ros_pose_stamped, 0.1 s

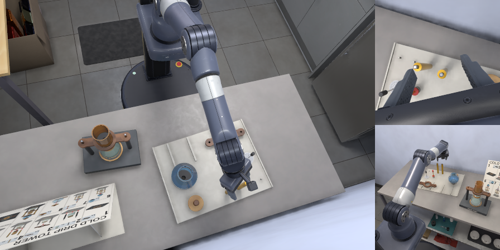R 812 54 179, 39 26 -88, 57 -82 0, 74. Base. Camera 878 -243 1103, -33 19 -92, 28 95 9
pose: {position: {x: 0.8118, y: 0.0539, z: 0.1794}, orientation: {x: -0.926, y: -0.288, z: -0.233, w: 0.070}}
gripper: {position: 0.0736}
base: {forward: 0.0000, left: 0.0000, turn_left: 0.000}

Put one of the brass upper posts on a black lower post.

pose: {position: {x: 0.8114, y: 0.0543, z: 0.1704}, orientation: {x: -0.926, y: -0.288, z: -0.233, w: 0.070}}
gripper: {position: 0.0356}
